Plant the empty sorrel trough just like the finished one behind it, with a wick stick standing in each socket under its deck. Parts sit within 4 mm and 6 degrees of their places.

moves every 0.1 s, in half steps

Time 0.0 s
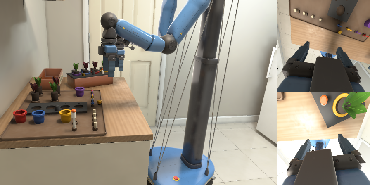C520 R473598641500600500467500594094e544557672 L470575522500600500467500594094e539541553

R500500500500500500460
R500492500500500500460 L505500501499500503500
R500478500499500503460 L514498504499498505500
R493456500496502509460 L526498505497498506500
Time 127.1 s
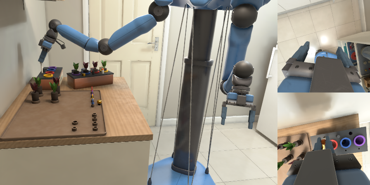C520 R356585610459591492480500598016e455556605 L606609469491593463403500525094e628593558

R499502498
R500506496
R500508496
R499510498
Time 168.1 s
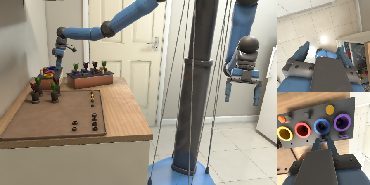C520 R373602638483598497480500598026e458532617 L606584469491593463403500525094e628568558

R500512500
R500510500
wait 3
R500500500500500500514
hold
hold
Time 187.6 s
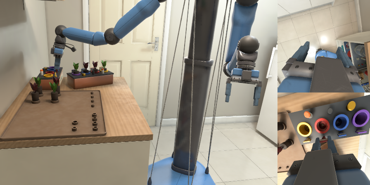C520 R376598622483599497480500598026e464541608 L606584469491593463403500525094e628568558

R500508500
R500508500
R500508500
R500510500
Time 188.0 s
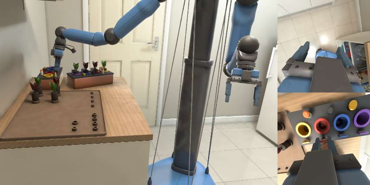C520 R376600622483598497480500598026e464541608 L606584469491593463403500525094e628568558

R500510500
R500510500
R500510500
R501510502
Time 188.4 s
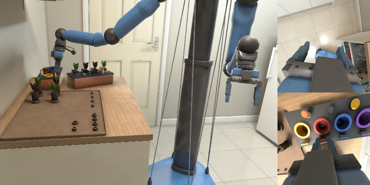C520 R376603622483598497480500598026e464541608 L606584469491593463403500525094e628568558

R500510500
R500508500
hold
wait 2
R502502499500500500518
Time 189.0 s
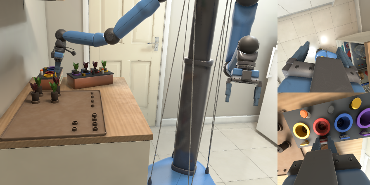C520 R376604622483598497480500598026e464541608 L606584469491593463403500525094e628568558

hold
hold
hold
hold
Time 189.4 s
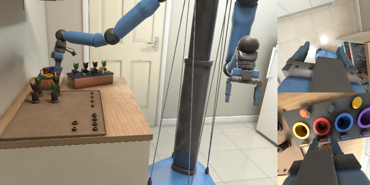C520 R376604621483598497480500598044e464541608 L606584469491593463403500525094e628568558

hold
hold
R501492502
R501486502
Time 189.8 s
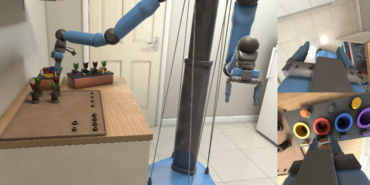C520 R376603622483598497480500598044e464541608 L606584469491593463403500525094e628568558

R500478500
R499470498
R504462486499502503500
R509458469499502505500
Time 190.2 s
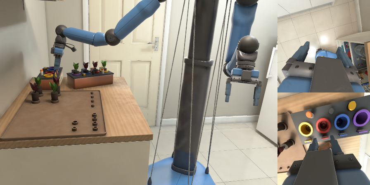C520 R376597620482598497481500598044e465542607 L606584469491593463403500525094e628568558

R519462442498504508500
R527468419499504510500
R533476406498504513500
R532482402498506515500
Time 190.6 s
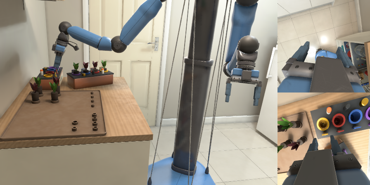C520 R383589602472596496484500599044e475551600 L606584469491593463403500525094e628568558

R532486402498508515500
R531484403498506515500
R531484403496506516500
R531486403497506518500
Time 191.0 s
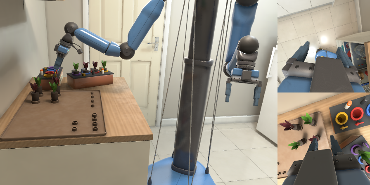C520 R390586580460592496490500599044e487558592 L606584469491593463403500525094e628568558

R532488402499506517500
R532492402499506517500
R531500403498506515500
R532510404499506514500
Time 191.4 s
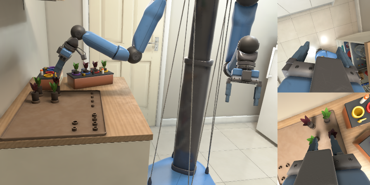C520 R396585561450587497494500600044e497562585 L606584469491593463403500525094e628568558

R528526418500506512500
R522542436499504510500
R513554460498502508500
R506560483
